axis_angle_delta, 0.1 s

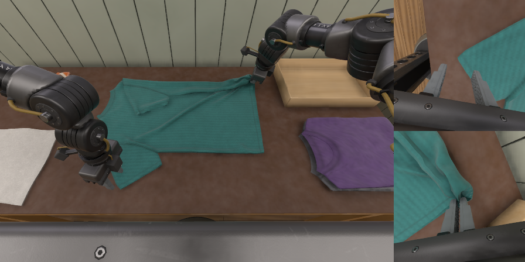R 736 -249 68, 35 0 -94, 88 -35 33, 5. L 298 247 78, -14 2 -99, 97 -20 -14, 45. Base. Head 0 57. Camera 120 0 615, 54 0 -84, 0 -100 0

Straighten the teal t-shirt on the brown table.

right position: 2.1 -0.1 0.2; rotation: -0.11 -0.89 0.45 4.5; gripper: 0.6
left position: 0.0 0.0 0.0
base: 0.0 0.0 0.0
